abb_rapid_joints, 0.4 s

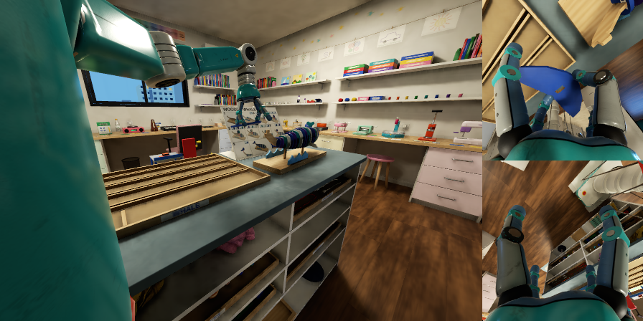R joints 123 68 -89 110 -54 91 156, 373 -196 1179, 0 0 -100, 0 100 0, 126, tips 0 -73 123, 72 0 123, 0 72 123, -72 0 123. L joints 70 69 -47 54 -88 103 4, 533 518 1044, 2 -18 -98, 100 6 1, 44, tips 0 28 122, 76 0 122, 0 -29 122, -85 0 118. Torso joints 448. Base. Head 52 17. Camera 136 73 1087, 59 75 -30, 78 -62 0
T_ROB_R: MoveAbsJ [123.0,67.5,-88.7,110.3,-53.9,90.7,155.9], vmax, fine, tool0;
T_ROB_R: g_MoveTo 126.1;
T_ROB_R: Set_thumb [0.0,-72.6,123.2];
T_ROB_R: Set_index [72.4,0.0,123.3];
T_ROB_R: Set_middle [0.0,72.4,123.3];
T_ROB_R: Set_ring [-72.4,0.0,123.3];
T_ROB_L: MoveAbsJ [69.9,69.2,-46.6,53.7,-88.5,102.6,3.7], vmax, fine, tool0;
T_ROB_L: g_MoveTo 43.6;
T_ROB_L: Set_thumb [0.0,28.0,122.3];
T_ROB_L: Set_index [75.8,0.0,121.5];
T_ROB_L: Set_middle [0.0,-29.1,122.5];
T_ROB_L: Set_ring [-84.8,0.0,117.7];
Set_torso [448.5];
Set_base [0.0,0.0,0.0];
Set_head [51.6,17.3];

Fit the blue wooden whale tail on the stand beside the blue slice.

T_ROB_R: MoveAbsJ [123.2,67.8,-88.6,110.9,-53.7,90.6,156.2], vmax, fine, tool0;
T_ROB_L: MoveAbsJ [69.5,69.9,-46.4,54.8,-88.2,102.7,4.2], vmax, fine, tool0;
T_ROB_L: g_MoveTo 28.9;
T_ROB_L: Set_thumb [0.0,6.7,112.1];
T_ROB_L: Set_index [75.9,0.0,121.5];
T_ROB_L: Set_middle [0.0,3.1,106.1];
T_ROB_L: Set_ring [-84.7,0.0,118.1];
Set_base [43.6,0.0,0.0];
